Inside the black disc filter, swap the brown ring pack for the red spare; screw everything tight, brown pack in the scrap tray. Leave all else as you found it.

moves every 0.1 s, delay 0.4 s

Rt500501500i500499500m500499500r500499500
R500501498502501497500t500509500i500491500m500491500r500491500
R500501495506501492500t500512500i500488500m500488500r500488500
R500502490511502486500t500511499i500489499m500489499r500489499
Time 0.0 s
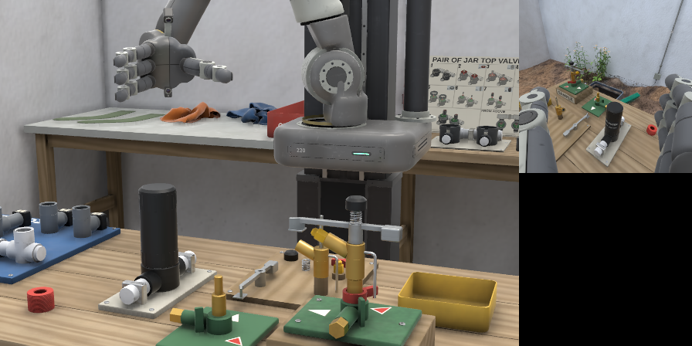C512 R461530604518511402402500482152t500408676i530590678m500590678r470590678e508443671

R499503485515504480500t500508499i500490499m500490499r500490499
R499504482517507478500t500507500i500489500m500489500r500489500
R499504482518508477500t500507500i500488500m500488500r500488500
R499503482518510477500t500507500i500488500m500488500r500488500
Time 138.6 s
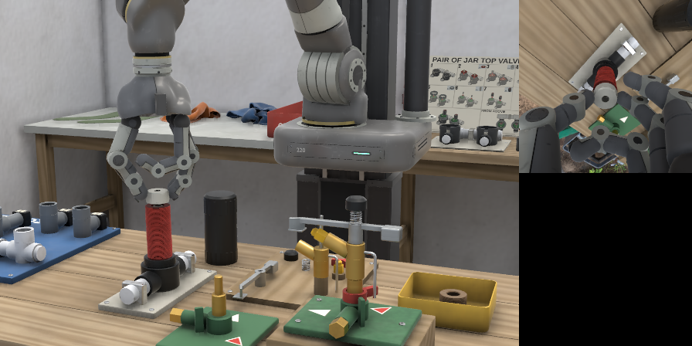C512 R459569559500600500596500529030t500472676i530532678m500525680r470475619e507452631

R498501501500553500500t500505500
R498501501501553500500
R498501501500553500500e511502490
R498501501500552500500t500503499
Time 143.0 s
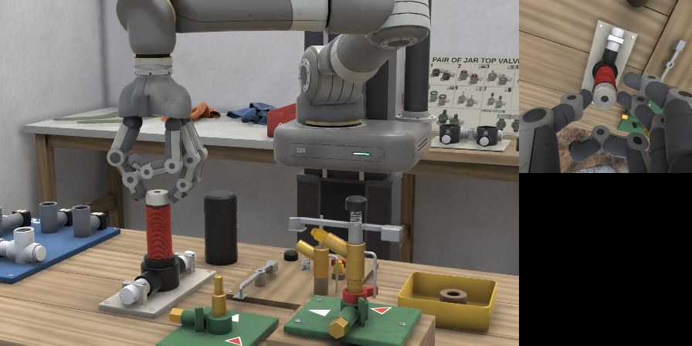C512 R459569559500600500599500485033t500469676i530532678m500526680r470475619e556503582

R500497499500449501500i500549485m500501499r500602510
R500497500500449501500i500535482r500571483
R500497501500449500500i500516490r500533486
R500498500500449500500i500515489r500524485
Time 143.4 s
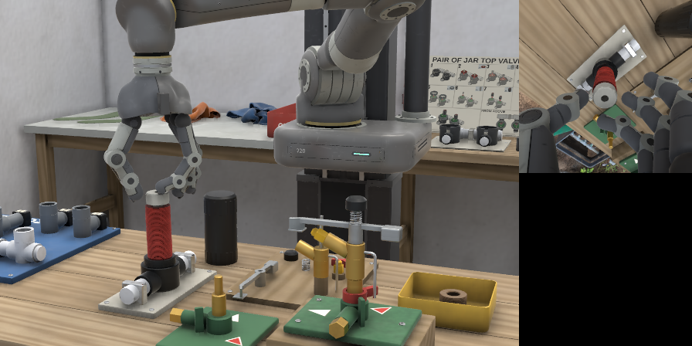C512 R459568560500600500588500547047t500464676i530574682m500534679r470520676e554491587

R499500500500450500500i500510492r500516488
R501500500500450500500r500512491
R500500500500449500500
R500500500500449500500r500503498
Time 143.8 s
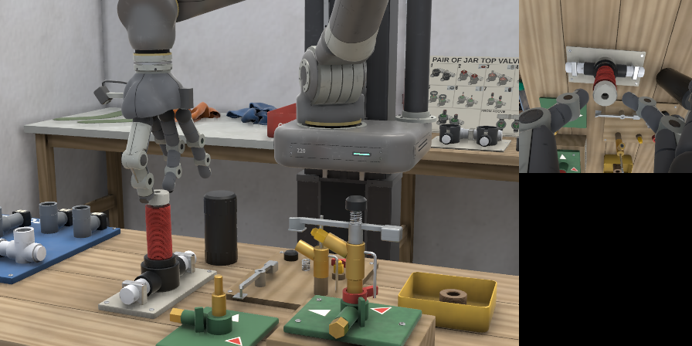C512 R459568560500600500529500596047t500464676i530615664m500534678r470610668e549477595

R500500500500450500500
R500499500499450500500
R500499500499450500500r500501499
R500500501500449500500
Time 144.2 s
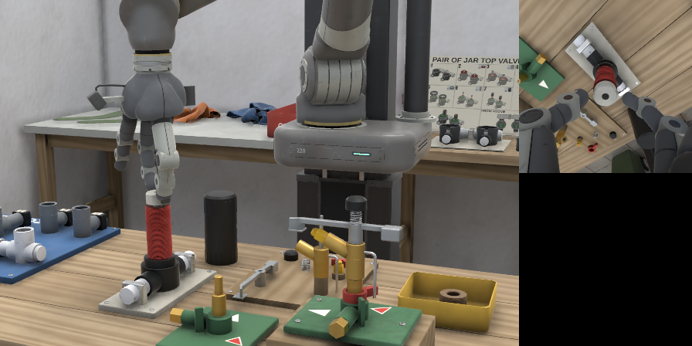C512 R459568560500600500462500592047t500464676i530624658m500535678r470624658e542467603

R500500501500449500500e487491511
R500500500500450500500
R500500500500450500500
R500500500500449500500
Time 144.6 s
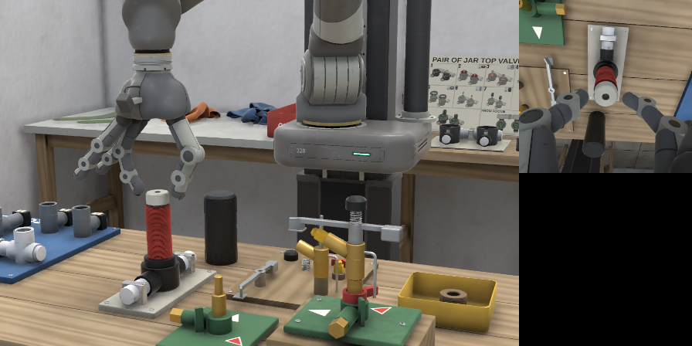C512 R459568559500600500408500539047t500464676i530624657m500535678r470623658e534460611

R500500500500449500500
R500500500500450500500
R500500500500449500500
R500500500500449500500
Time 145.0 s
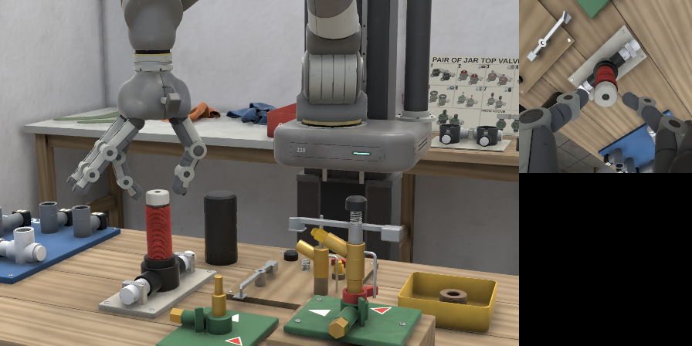C512 R459568559500600500412500453047t500464676i530624657m500535678r470623658e528456616

R500500501500450500500
R500500500500449500500
R500500500500449500500e492499505
R500501500500449500500
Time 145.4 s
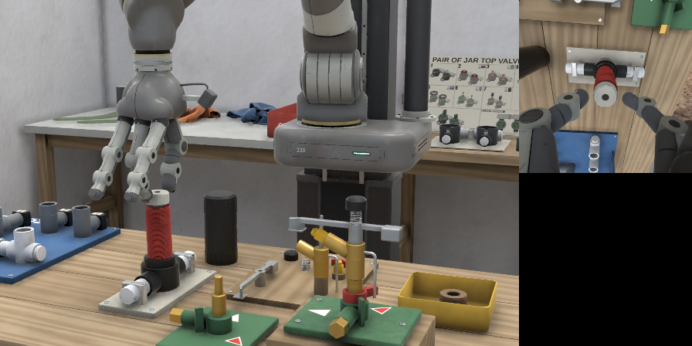C512 R459568559500600500471500404047t500464676i530624657m500535678r470623658e522454621

R500503500500450500500
R499503501500450500500
R500503500500450500500
R500503500500449500500
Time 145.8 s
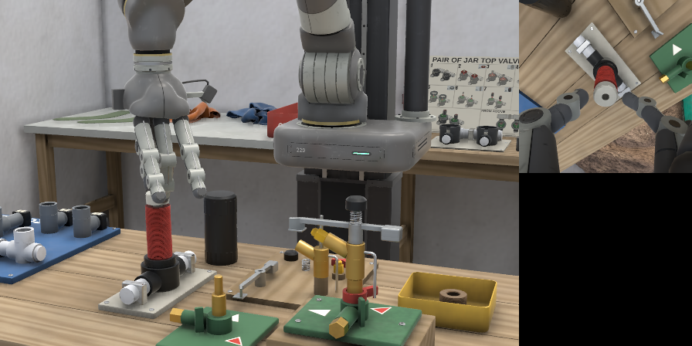C512 R459568559500600500547500412047t500464676i530624657m500535678r470623658e518452624

R500503500500450500500
R500502500500457500500
R500502500500466500500
R500501500500480500500
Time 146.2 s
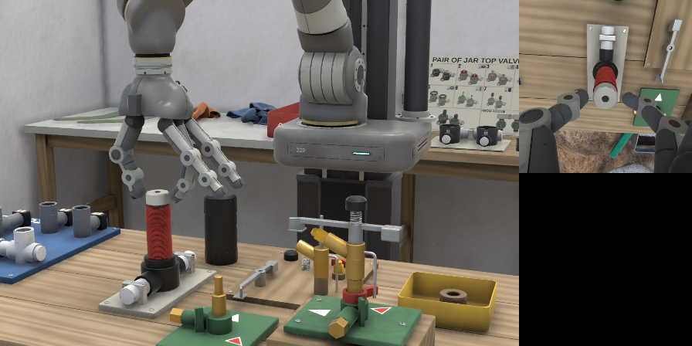C512 R459569560500600500595500470047t500464676i530624657m500535678r470623658e513452627

hold
hold
hold
R500500500500502500500t500506500m500495500
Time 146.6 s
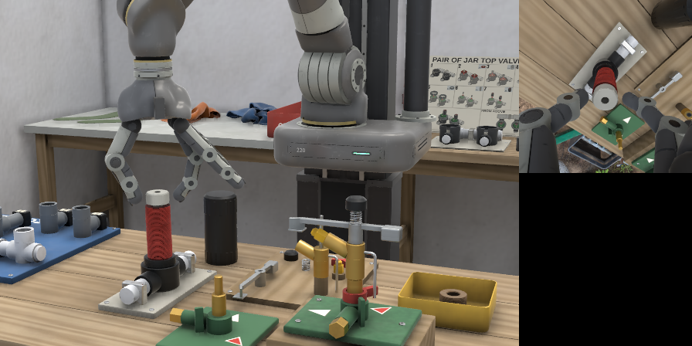C512 R459570560500600500596500529047t500464676i530624657m500535678r470623658e509452629

R500500500500503500500
Rt500506500m500495500
Rt500506500m500495500
R500500500500501500500t500506500m500495500
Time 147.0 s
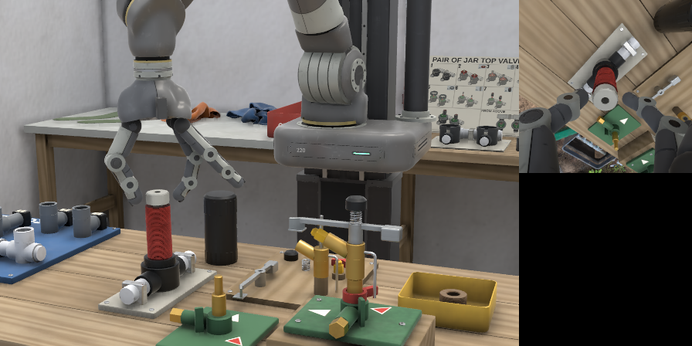C512 R459570560500600500595500531047t500464676i530624657m500534678r470623658e509452630

R500500500500505500500t500506500m500495500
R500500500500514500500t500500499m500495500
R501500500500525500500t500509497i500498502m500487496r500499500e507501495
R501500500500538500500t500519493i500493506m500473489r500496503
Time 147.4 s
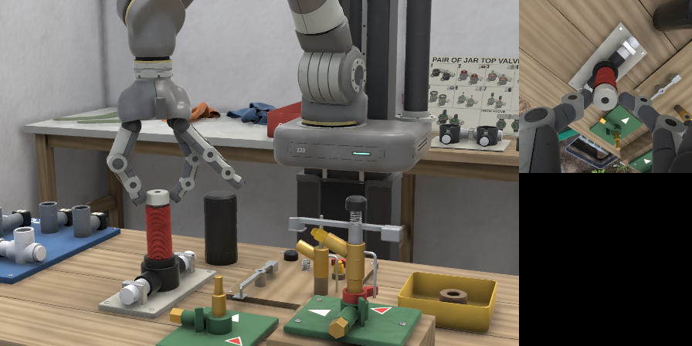C512 R459570560500600500596500529034t500471676i530624657m500528678r470623658e509452629

R500500500500547500500t500527489m500463482r500493506
R500500500500550500500i500492506m500465483r500493505
R500500500500551500500t500526489i500492506m500464483r500495504
R501499500500551500500i500492506r500495504
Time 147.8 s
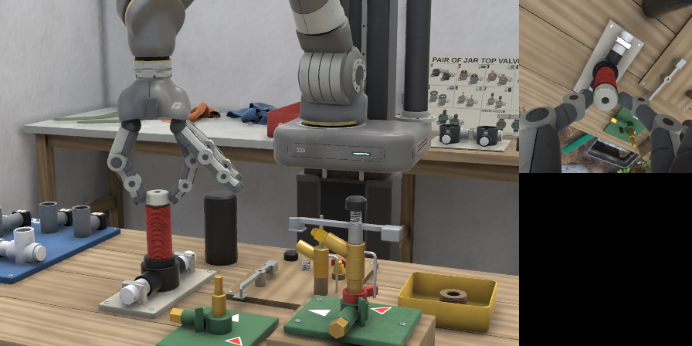C512 R459570559500600500600500500030t500472676i530624658m500525678r470621660e511452628

R501499500500551500500i500492505r500493504e512502491
R500499500500551500500i500492505r500496502
R500499500500551500500i500492505r500497502
R500499500500551500500i500492505r500494503
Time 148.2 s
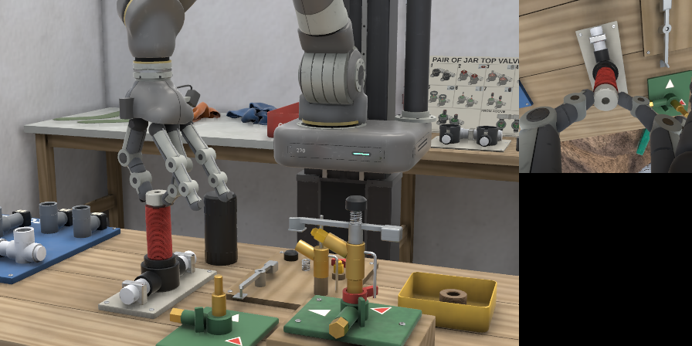C512 R459571560500600500572500430028t500473676i530614665m500525678r470613667e514453626

R500499500500551500500i500492505r500493504
R500499500500551500500i500494503r500496502
R500499500500551500500r500496502e514505488
R500499500500551500500
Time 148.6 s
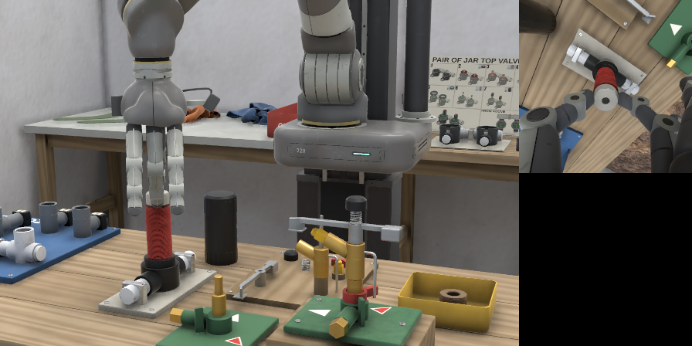C512 R459571560500600500511500401028t500474676i530606671m500525678r470607670e519454622

R500499500500551500500i500498500r500496502
R500499500500550500500
R500499500501551500500i500497501r500497501
R500499500500551500500
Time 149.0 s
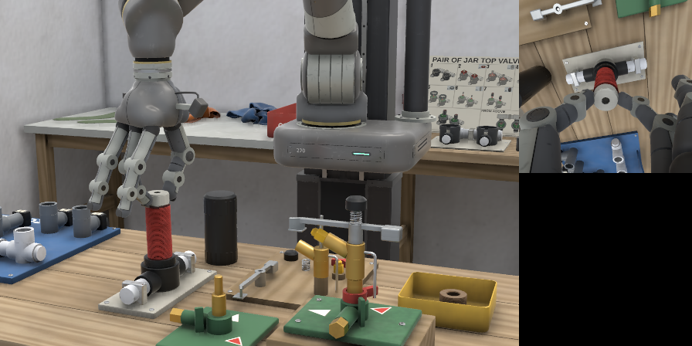C512 R459571560500600500430500428028t500473676i530598675m500525678r470601674e524455618

R500499500500551500500
R500499500500551500500r500498501e517513483
R500500500500551500500
R500499500500551500500
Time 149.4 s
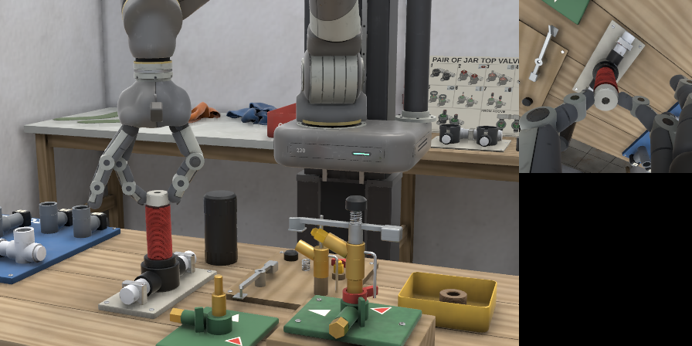C512 R459571559500600500400500498028t500473676i530595676m500525678r470597676e530458613

R500499501500551500500
R500500501500551500500
R500499501500550500500
R500499500500550500500e516525481
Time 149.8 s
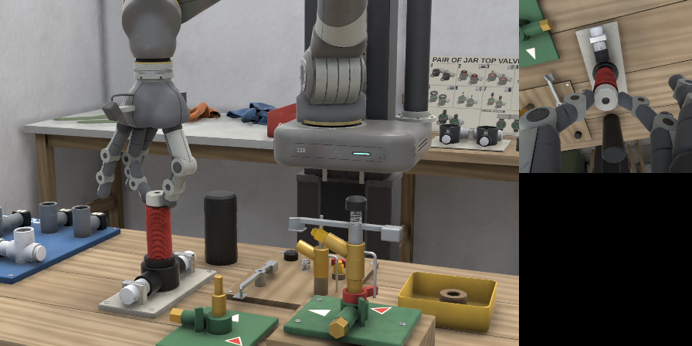C512 R459571559500600500428500570028t500474676i530594676m500525678r470595676e538463606

R500499501500551500500
R500499501500551500500
R500499501500551500500
R500499501500551500500
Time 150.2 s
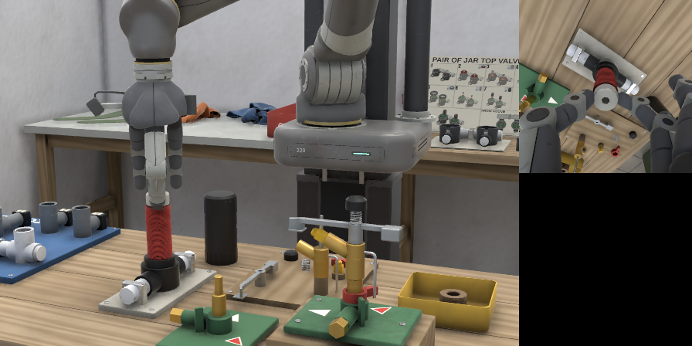C512 R459571559500600500498500600028t500474676i530594676m500525678r470594677e545471599

R500499501500551500500
R500499501500551500500
R500499501500549500500
R500499500500543500500
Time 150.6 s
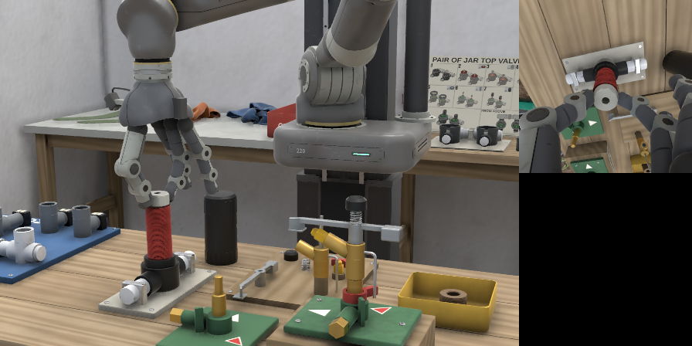C512 R459571559500600500569500572028t500473676i530594676m500525678r470594677e551483591

R501499501500535500500e504529489
R501499500500520500500
hold
hold
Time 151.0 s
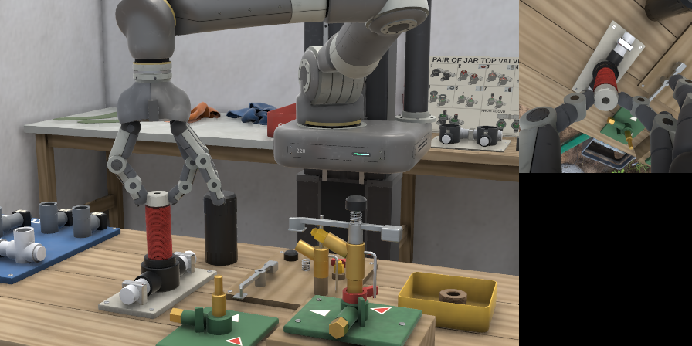C512 R459571559500600500600500504028t500474676i530594676m500525678r470594677e555497584

R500499500500498500500t500519493m500472488e501504499
R500499500500497500500t500507498m500490497e501507498
R501499500500496500500t500499500m500501500e501507498
R501499500500494500500t500498500m500502500e501505499
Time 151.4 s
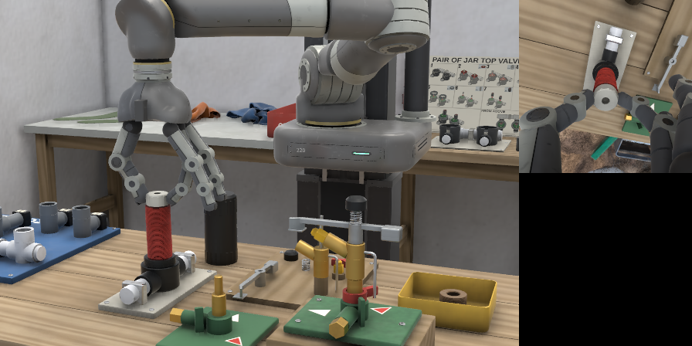C512 R459571559500600500598500479028t500474676i530594676m500525678r470594677e555505581

R500500500500486500500t500497500m500503500
R500500501500475500500t500497500m500504500e500479507
R500499501500462500500t500493500i500514493m500507500r500515492
R500499500500453500500i500520489r500522487
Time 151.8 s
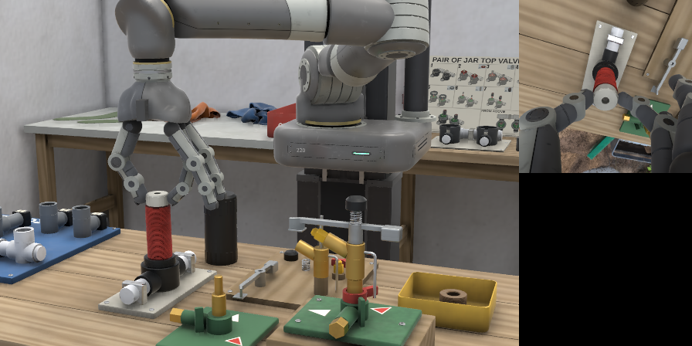C512 R459571559500600500598500482030t500472676i530594676m500526678r470594677e555507580

R500500500500450500500i500522486r500523486
R500500500500449500500i500516489r500516489
R500499500500449500500i500512491r500510492
R500499500500449500500i500508494r500505495
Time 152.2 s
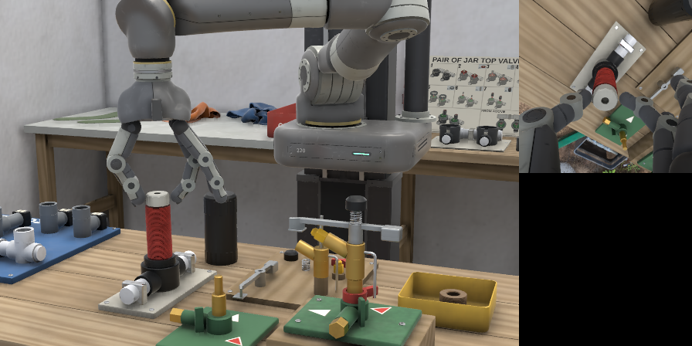C512 R459571560500600500596500529041t500467676i530600674m500532678r470601674e555500583

R500500500500450501500i500505496r500503497
R500500501499450500500r500505496
R500499501500449500500r500505496
R500499500500449500500r500505496
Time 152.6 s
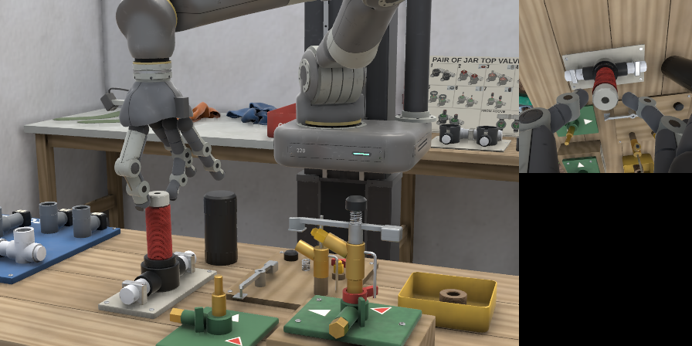C512 R459571559500600500547499588047t500464676i530621660m500534678r470621660e552486589

R500500499500450500500r500501499
R500500500500450500500
R500499500500449500500e485483516
R500499501499449500500
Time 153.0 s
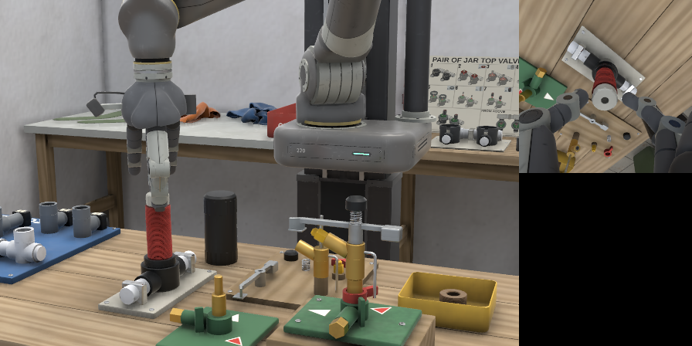C512 R459571560500600500471500596047t500463676i530625657m500534678r470624657e546473597

R500500500500450500500
R500500500500450500500
R500500500500450500500
R500499501500450500500e486492512
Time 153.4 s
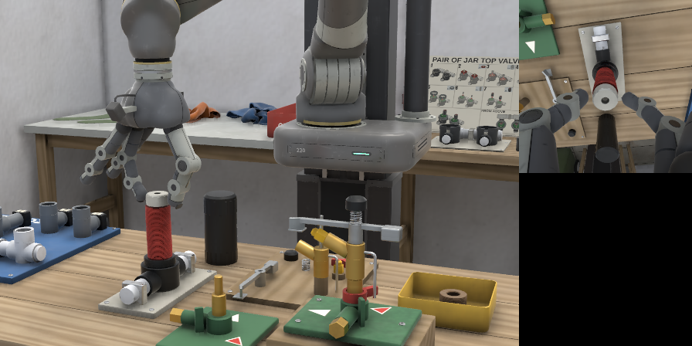C512 R459571560500600500417500555047t500463676i530625657m500534678r470624657e539465605

R500499500500449500500
R500500500500449500500
R500500500500449499500
R500500500500449500500
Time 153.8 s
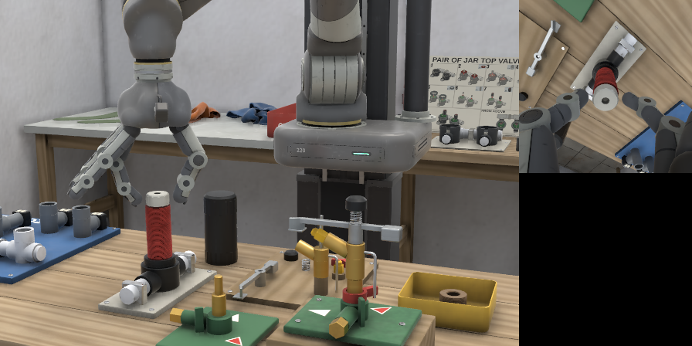C512 R459571560500600500404500471047t500463676i530625657m500534678r470624657e531459612

R500500500500450500500
R501500501500450500500
R500499500500449500500e491497507
R499499500500449500500
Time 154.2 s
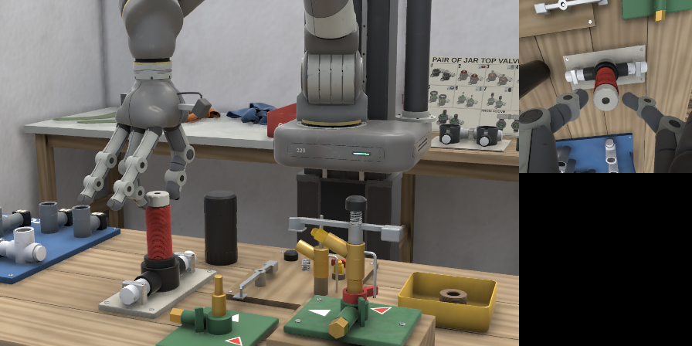C512 R459571559500600500453500412047t500463676i530625657m500534678r470624657e525456617

R500500500500450500500
R500500500500450500500
R500500500500449500500
R500500500500449500500
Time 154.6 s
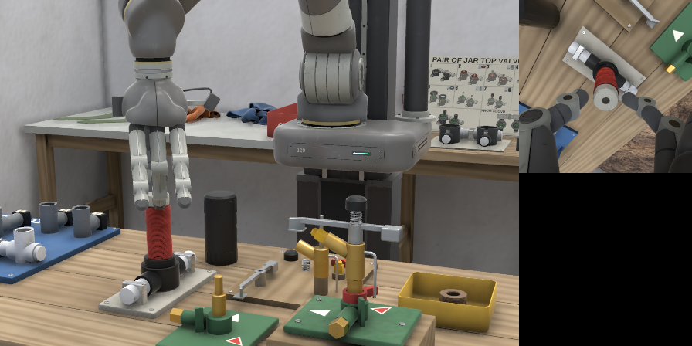C512 R459571560500600500529500404047t500463676i530625657m500534678r470624657e520454622

R500500500500450500500
R500500500500451500500
R500500500500456500500e495500503
R500500500500465500500
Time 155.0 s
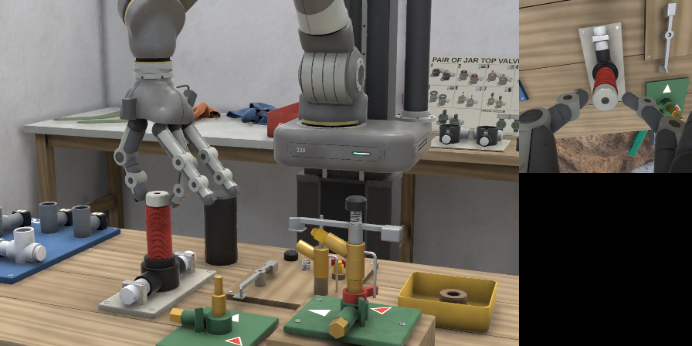C512 R459571560500600500588500453047t500463676i530625657m500534678r470624657e515453625

R500500500500481500500
R500500500500494500500
R500500500
hold
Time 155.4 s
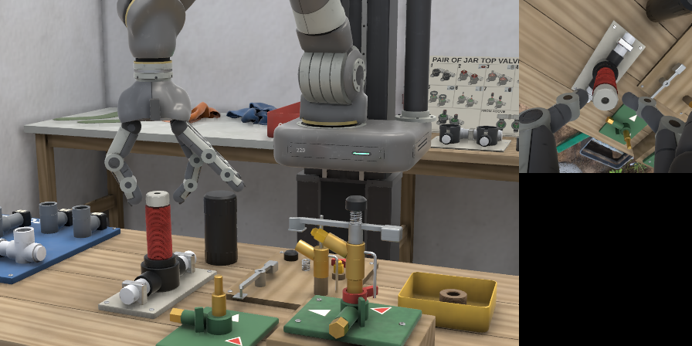C512 R459571560500600500598500521047t500463676i530625657m500534678r470624657e511452628

Rt500505500m500496500
R500500500500502500500m500495500
R500500500500503500500t500506500
Rt500505500m500495500
R500500500500501500500t500505500m500495500
